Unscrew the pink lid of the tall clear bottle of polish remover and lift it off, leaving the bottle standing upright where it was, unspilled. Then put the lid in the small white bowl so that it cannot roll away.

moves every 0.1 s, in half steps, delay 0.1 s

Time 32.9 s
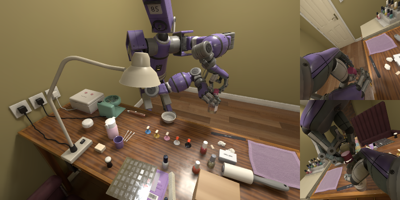C532 R594604404566550444438494422020t518528622i522560624m509566623r489544555e508608449 L590587407500600501400500496020t516472624i524437625m506437624r490457556e612537464

R500498500500528500500e542468496 L500500500499424498500e444472477
R498498501500522500500e533474496 L500500500500440500500i498511497e457484483
R498498501500516500500 L500498500501458502500t503481494m500507497e470490490
L500490500500478500500
L500480500e488480503
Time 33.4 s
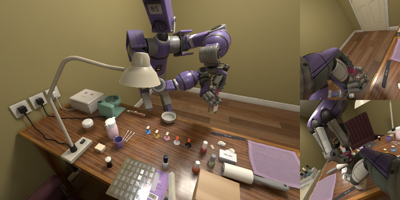C532 R593604403551550430421495439020t517528622i522560624m509565623r490544555e518601448 L590587407500600500422500437019t515471624i524437626m506437624r490457556e598529459

R500500500500500500500 L500466500t503483495i498510497m500506498e490470508
L500460500e488468507
L500468500e490476506
L500480500t502484496e491482504
L500492500i498510497
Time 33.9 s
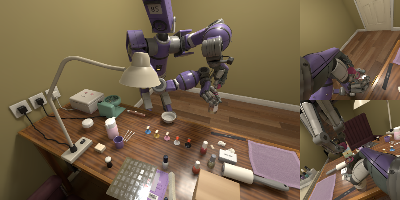C532 R593604403551550430421495439020t518528622i522560624m510565623r490544555e518601448 L590579407500600500423500436020t516471624i524437626m506437624r490457556e595523460

Lt502485496m499505498
Li499509497
Lt502486496
R496498500t498541480i499488496e497494493 L498498501
R473496502502504499500e482490477 L496498501500504500500i498508497
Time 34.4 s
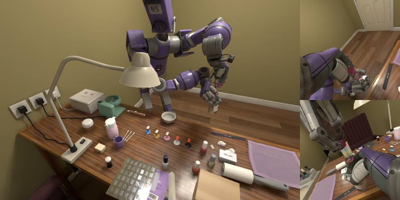C532 R593604403551550430421495439020t518528622i522560624m510565623r490544555e518601448 L590578407500600500423500436020t516472624i524437626m506437624r490457556e595522460

R445494503500510500500e467500472 L494498502500508500500
R418494498500514500500e455540505 L491498504500512500500
R399492495500516500500e447570540 L487496505502516499500t502483495i499510497m500506498
R390490488501520502500e445570552 L485496506502518499500t502481494i499511497m500507497
R385490481501522502500e449556544 L483496507502520499500i498512497
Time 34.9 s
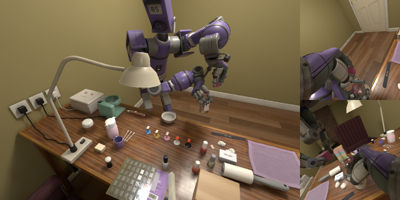C532 R575602403544550425415495447019t517528622i523560624m510565623r489544555e506610451 L588577408501600501417501444020t516471624i524437625m505437624r490457556e595520461

R389492475500522500500e452540530 L481498507500524500500
R391492470498522501500i499488496m495479488e452530521 L479498506500526500500t502482494i498511496
R395490462499524503500e455520511 L477500507501528497500t502483495m500506498
R396490455501524502500e459514506 L474500506501530497500t502484496i498510497
R401492451501524502500t497541479i498489496m502480489e471516514 L473502507499532498500t502484495i498510497
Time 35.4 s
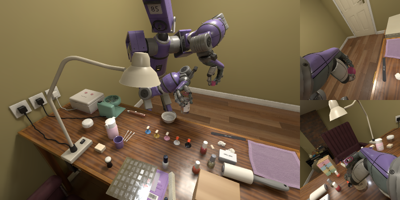C532 R549600397530551419408495462020t518528622i524560624m503566624r490543554e496617455 L583577410502600501408502461019t515471624i524437625m505437624r490457556e596517463

R399492448501524502500e476514516 L471502507500536500500t502483495
R402492444501526502500e476506499 L469504508502538499500t502484495
R405492441501526502500e471494481 L466504507501540497500
R408494438501524502500e469490471 L466508507501542497500
R409494435501524502500t496540480m500479489e471486471 L464508506499544498500
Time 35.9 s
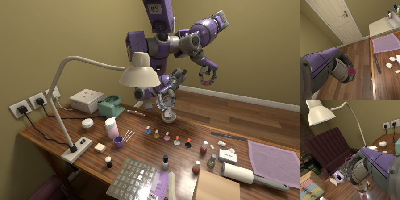C532 R520598381510552415401494484019t518528622i524560623m505566624r489543554e487618454 L575578412504600500400504496020t515471624i524436626m505437624r490457556e596514465

R412496436501526502500e475484469 L462510509499546498500
R411496432501526502500e477478468 L460510507499550498500
R413498433502526499500e480478467 L460514507499550498500
R411498434502526499500e482474466 L456516509499554498500e513510501
R413500438503526501500e495478472 L456520509499556498500e520522496
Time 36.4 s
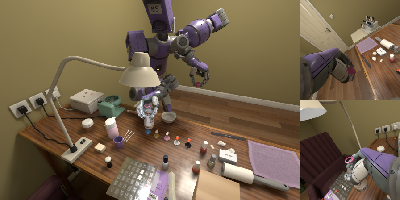C532 R499597366493553416400493504019t517528622i524560623m509565623r489544555e482614448 L566580413506600498406506535020t515471624i524436626m505437624r490457556e596512466

R408500438501526502500e503478475 L454522508499560498500e522524496
R410506441501526502500 L452526509497562499500e526534494
R405508445500528500500 L450526509497566499500e526534496
R403512451500528500500 L450532509496568500500e526528500
R402514459500528500500 L452536509496570500500e523520504
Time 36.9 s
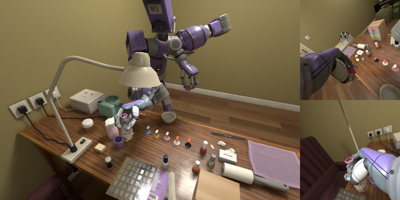C532 R472598349471554421405492530019t517528622i524560623m509565623r489544555e479606438 L552587416506600493443509581020t515471624i524436626m505437624r490457556e603520465

R401520468500528500500 L452542509496572500500
R402524477500528500500 L454544508496570500500
R402532485500528500500 L454552508496572500500e529536502
R403538495500526500500 L457558506496572501500e529538503
R408552507500524500500 L461566505496572501500t501484496
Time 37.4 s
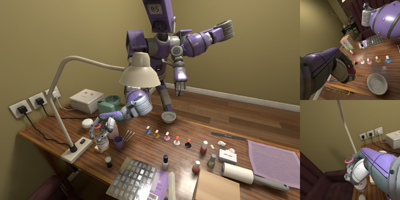C532 R448604343454554430414492551019t517528622i524560623m509565623r489544555e475600433 L541597417501599487496513599020t515471624i524436626m505437624r490457556e608526465

R415562513500524500500 L467570503497568503500
R435570515502520499500m496479488 L475572501497558503500
R454568514500514500500 L486566501497546503500e514546499
R472562511500508500500 L494556500499534503500t502486496
R485550506 L497542499499522503500i499509497m501505498
